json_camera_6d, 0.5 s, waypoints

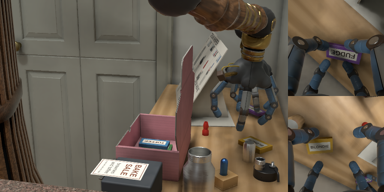R 285 58 1149, -8 91 42, 22 -39 89, 104, tips 0 -62 179, 62 0 179, 0 62 178, -62 0 179. L 406 37 1404, 15 99 8, -96 12 25, 52, tips 0 38 178, 34 0 177, 0 -33 177, -38 -2 178. Base. Camera 494, 0 -95 -30
{"right": {"position": [0.285, 0.058, 1.149], "rotation": [-0.973, -0.162, 0.163, 0.215, -0.391, 0.895], "gripper": 0.104, "thumb": [0.000, -0.062, 0.179], "index": [0.062, 0.000, 0.179], "middle": [0.000, 0.062, 0.178], "ring": [-0.062, 0.000, 0.179]}, "left": {"position": [0.406, 0.037, 1.404], "rotation": [-0.237, 0.113, -0.965, -0.960, 0.123, 0.250], "gripper": 0.052, "thumb": [0.000, 0.038, 0.178], "index": [0.034, 0.000, 0.177], "middle": [0.000, -0.033, 0.177], "ring": [-0.038, -0.002, 0.178]}, "base": [0.000, 0.000, 0.000]}

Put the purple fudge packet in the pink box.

{"right": {"position": [0.284, 0.058, 1.148], "rotation": [-0.973, -0.161, 0.164, 0.215, -0.391, 0.895], "gripper": 0.104, "thumb": [0.000, -0.062, 0.179], "index": [0.062, 0.000, 0.179], "middle": [0.000, 0.062, 0.178], "ring": [-0.062, 0.000, 0.179]}, "left": {"position": [0.408, -0.006, 1.417], "rotation": [-0.230, 0.115, -0.966, -0.963, 0.114, 0.243], "gripper": 0.049, "thumb": [0.000, 0.034, 0.177], "index": [0.033, 0.000, 0.177], "middle": [0.000, -0.033, 0.177], "ring": [-0.034, 0.001, 0.177]}, "base": [0.000, 0.000, 0.000]}
